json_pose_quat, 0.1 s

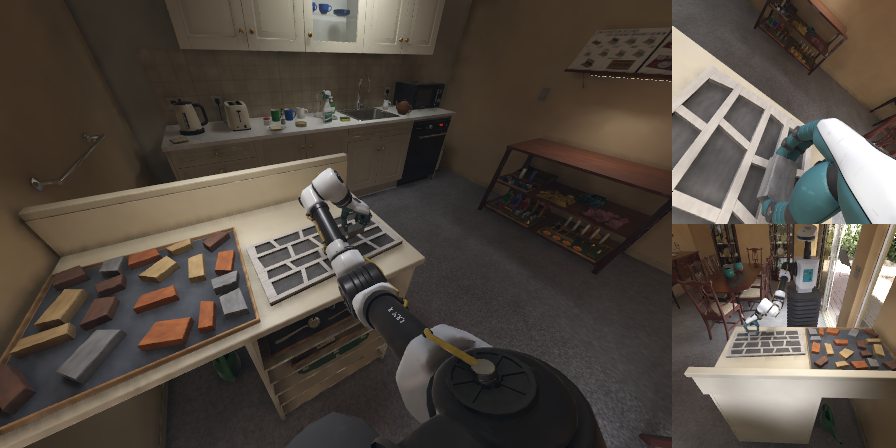R 533 -506 968, -1 0 -100, -20 -98 0, 50, tips 15 15 124, 23 78 125, 6 82 125, -10 43 56, -22 42 51. Base. Head -38 36. Camera 79 -59 1463, 62 -49 -61, -61 -79 2
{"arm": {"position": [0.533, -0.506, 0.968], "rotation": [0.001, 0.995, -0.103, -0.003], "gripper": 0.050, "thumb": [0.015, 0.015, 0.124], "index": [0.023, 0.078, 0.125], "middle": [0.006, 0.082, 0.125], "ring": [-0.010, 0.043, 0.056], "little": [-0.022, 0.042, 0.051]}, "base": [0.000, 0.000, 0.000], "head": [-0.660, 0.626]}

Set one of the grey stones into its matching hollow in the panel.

{"arm": {"position": [0.536, -0.507, 0.961], "rotation": [0.000, 0.995, -0.099, -0.004], "gripper": 0.035, "thumb": [0.017, 0.048, 0.115], "index": [0.022, 0.063, 0.122], "middle": [0.006, 0.063, 0.121], "little": [-0.021, 0.041, 0.051]}, "head": [-0.658, 0.626]}
